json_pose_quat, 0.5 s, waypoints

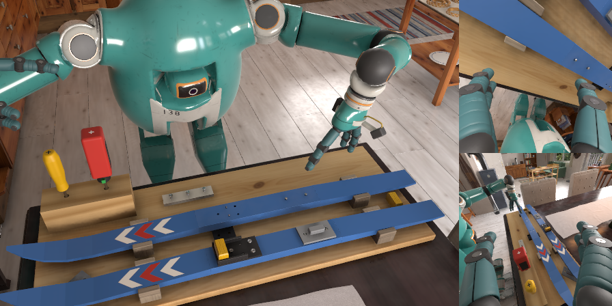R 430 -299 377, 32 89 -33, 94 -35 -3, 126, tips 0 -75 146, 12 74 147, -12 74 147. L 444 281 115, -7 -21 -97, 45 -88 16, 126, tips 0 75 145, 12 -74 147, -12 -74 147. Base. Camera 1081 -134 740, -73 20 -65, 26 96 -1
{"right": {"position": [0.430, -0.299, 0.377], "rotation": [0.341, -0.675, -0.456, -0.469], "gripper": 0.126, "thumb": [0.000, -0.075, 0.146], "index": [0.012, 0.074, 0.147], "middle": [-0.012, 0.074, 0.147]}, "left": {"position": [0.444, 0.281, 0.115], "rotation": [0.097, 0.968, 0.226, -0.058], "gripper": 0.126, "thumb": [0.000, 0.075, 0.145], "index": [0.012, -0.074, 0.147], "middle": [-0.012, -0.074, 0.147]}, "base": [0.000, 0.000, 0.000]}

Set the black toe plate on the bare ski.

{"left": {"position": [0.445, 0.094, 0.147], "rotation": [-0.095, 0.992, 0.056, 0.053]}}
